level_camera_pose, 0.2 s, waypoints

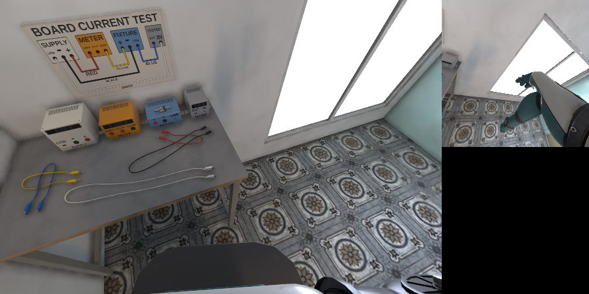R 375 77 350, -6 98 20, 5 -20 98, 96, tips 15 -12 123, 21 106 124, 4 106 125, -13 107 122, -28 104 102. Base. Head -3 52. Camera 682, 0 78 62, 100 0 0
R594519337494598520505480598096t500500500i500500500m500500500r500500500l500500500 B500500500 E500500

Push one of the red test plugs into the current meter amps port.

R599527342493598518511483598096
